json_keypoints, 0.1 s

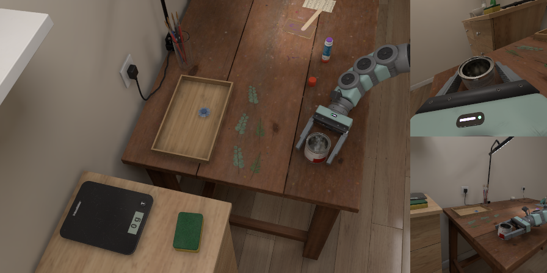R 447 206 796, 31 91 -28, 95 -32 0, 92. Camera 482 854 1898, 24 -48 -84, -95 -28 -11
{"arm": {"points": [409.8, 96.6, 828.9, 394.0, 223.9, 796.0, 500.0, 187.7, 795.5]}}

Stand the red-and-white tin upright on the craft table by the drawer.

{"arm": {"points": [407.5, 90.7, 832.9, 383.3, 220.9, 800.1, 506.3, 178.8, 799.5]}}
